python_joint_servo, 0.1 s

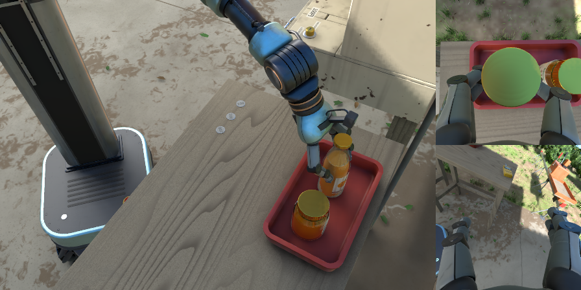R joints -31 42 106 107 -33 -21, 410 -262 165, 62 65 -45, 78 -47 40, 126, tips 0 -75 146, 12 74 147, -12 74 147. L joints 15 38 56 24 -51 116, 535 640 92, 38 33 -86, 66 -75 -1, 44, tips 0 32 145, 12 -28 146, -12 -29 146. Torso joints 810. Camera 924 355 757, -60 9 -80, 23 97 -7
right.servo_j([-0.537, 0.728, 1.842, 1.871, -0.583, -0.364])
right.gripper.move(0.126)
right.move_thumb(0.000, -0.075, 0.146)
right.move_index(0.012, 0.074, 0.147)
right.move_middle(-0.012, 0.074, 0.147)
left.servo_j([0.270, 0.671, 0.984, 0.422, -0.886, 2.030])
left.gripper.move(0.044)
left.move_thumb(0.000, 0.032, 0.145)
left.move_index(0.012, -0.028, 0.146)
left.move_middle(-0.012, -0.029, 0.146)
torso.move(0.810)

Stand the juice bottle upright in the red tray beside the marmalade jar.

right.servo_j([-0.536, 0.728, 1.842, 1.870, -0.584, -0.363])
left.servo_j([0.269, 0.671, 0.982, 0.423, -0.886, 2.029])
left.gripper.move(0.031)
left.move_thumb(0.000, 0.033, 0.146)
left.move_middle(-0.012, -0.030, 0.147)
